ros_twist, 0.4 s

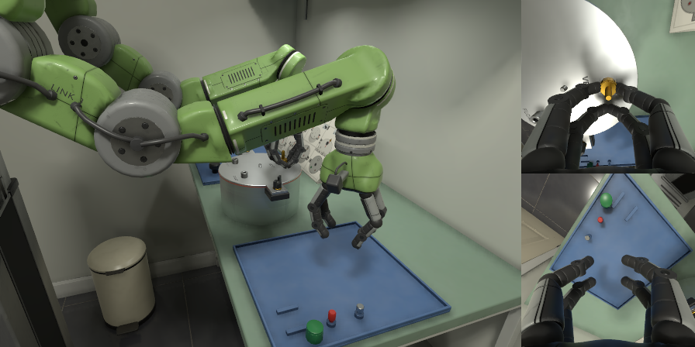R 470 -280 148, 0 1 -100, -56 83 1, 39, tips 18 -28 147, 18 27 147, -18 28 146, -18 -28 146. L 551 69 137, 0 0 -100, 97 -23 0, 16, tips 18 16 145, 18 -16 145, -18 -4 145, -18 5 145. Base. Camera 141 -639 465, 39 83 -41, 90 -43 -1

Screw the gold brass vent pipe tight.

right_twist: {linear: {x: 0.000, y: 0.000, z: 0.000}, angular: {x: 0.00, y: 0.00, z: 0.00}}
right_gripper: {position: 0.039}
right_thumb: {thumb_x: 0.000, thumb_y: 0.000, thumb_z: 0.000}
right_index: {index_x: 0.000, index_y: 0.000, index_z: 0.000}
right_middle: {middle_x: 0.000, middle_y: 0.000, middle_z: 0.000}
right_ring: {ring_x: 0.000, ring_y: 0.000, ring_z: 0.000}
left_twist: {linear: {x: -0.028, y: 0.025, z: 0.000}, angular: {x: 0.00, y: 0.00, z: -2.15}}
left_gripper: {position: 0.001}
left_thumb: {thumb_x: 0.000, thumb_y: 0.000, thumb_z: 0.000}
left_index: {index_x: 0.000, index_y: 0.000, index_z: 0.000}
left_middle: {middle_x: 0.000, middle_y: 0.000, middle_z: 0.000}
left_ring: {ring_x: 0.000, ring_y: 0.000, ring_z: 0.000}
cmd_vel: {linear: {x: 0.000, y: 0.000}, angular: {z: 0.000}}
